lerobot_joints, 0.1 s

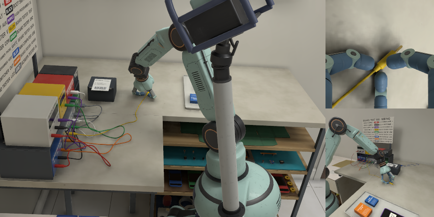R joints 28 14 110 -41 36 155, 384 -341 856, 1 -54 -84, -87 -43 26, 19, tips 0 -17 131, 16 9 133, -14 10 132. Torso joints 115. Base. Camera -117 1117 1683, 24 -83 -51, -95 -31 6
{"j1.pos": 28.3, "j2.pos": 14.0, "j3.pos": 109.9, "j4.pos": -41.0, "j5.pos": 36.0, "j6.pos": 154.5, "grip.pos": 13, "thumb_x.pos": 0.0, "thumb_y.pos": -16.5, "thumb_z.pos": 131.1, "index_x.pos": 15.8, "index_y.pos": 9.4, "index_z.pos": 132.5, "middle_x.pos": -14.2, "middle_y.pos": 10.1, "middle_z.pos": 131.7, "t1.pos": 114.7, "forward.pos": 0.0, "left.pos": 0.0, "turn_left.pos": 0.0}

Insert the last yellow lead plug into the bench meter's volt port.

{"j1.pos": 28.3, "j2.pos": 14.9, "j3.pos": 110.1, "j4.pos": -42.3, "j5.pos": 35.7, "j6.pos": 155.6, "grip.pos": 14, "thumb_x.pos": 0.0, "thumb_y.pos": -18.2, "thumb_z.pos": 132.6, "index_x.pos": 16.3, "index_y.pos": 8.9, "index_z.pos": 132.2, "middle_x.pos": -15.4, "middle_y.pos": 8.9, "middle_z.pos": 132.3, "t1.pos": 114.2, "forward.pos": 0.1, "left.pos": 0.0, "turn_left.pos": 0.0}
